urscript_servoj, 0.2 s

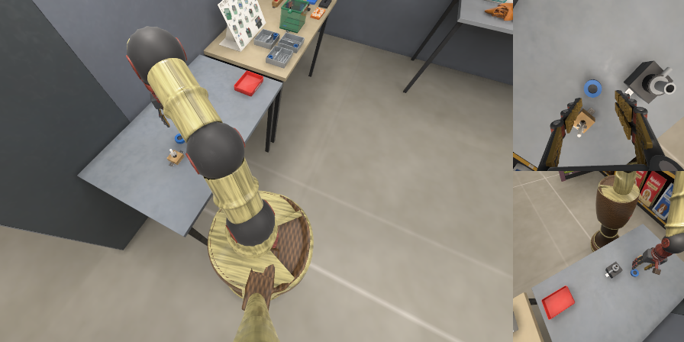R joints 42 31 28 73 -1 47 -162, 534 -453 144, 2 -2 -100, -86 -51 0, 68. Torso joints 264. Camera -8 123 936, 10 -45 -89, -97 -23 0
servoj([0.7305, 0.5404, 0.4825, 1.2723, -0.0091, 0.8135, -2.8343])
rq_move(124)
set_torso([0.264])

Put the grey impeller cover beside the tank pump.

servoj([0.7301, 0.4439, 0.5289, 1.3587, -0.1089, 0.6852, -2.6993])
rq_move(135)
